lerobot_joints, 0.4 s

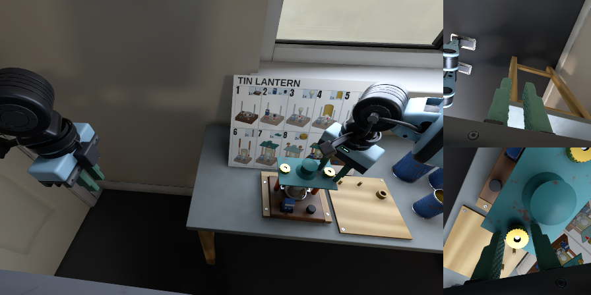R joints 113 47 -93 103 -94 84 -80, 512 -238 149, 0 1 -100, 70 71 1, 34. L joints 138 69 -112 130 92 -83 -26, 391 304 205, 0 1 -100, 100 7 0, 17. Torso joints 383. Base. Head 6 50. Camera 200 8 581, 64 7 -77, 11 -99 0
{"right_j1.pos": 113.4, "right_j2.pos": 47.2, "right_j3.pos": -92.6, "right_j4.pos": 102.6, "right_j5.pos": -94.5, "right_j6.pos": 83.9, "right_j7.pos": -79.9, "right_grip.pos": 31, "left_j1.pos": 137.9, "left_j2.pos": 68.5, "left_j3.pos": -111.7, "left_j4.pos": 130.1, "left_j5.pos": 92.5, "left_j6.pos": -82.8, "left_j7.pos": -25.7, "left_grip.pos": 15, "t1.pos": 382.6, "forward.pos": 0.0, "left.pos": 0.0, "turn_left.pos": 0.0, "pan.pos": 6.1, "tilt.pos": 49.9}

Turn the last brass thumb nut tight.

{"right_j1.pos": 113.7, "right_j2.pos": 46.8, "right_j3.pos": -93.5, "right_j4.pos": 102.0, "right_j5.pos": -94.0, "right_j6.pos": 83.8, "right_j7.pos": -134.1, "right_grip.pos": 31, "left_j1.pos": 137.6, "left_j2.pos": 68.5, "left_j3.pos": -111.9, "left_j4.pos": 130.0, "left_j5.pos": 92.2, "left_j6.pos": -82.6, "left_j7.pos": -25.7, "left_grip.pos": 15, "t1.pos": 384.8, "forward.pos": -0.1, "left.pos": -0.1, "turn_left.pos": 0.0, "pan.pos": 6.1, "tilt.pos": 49.9}
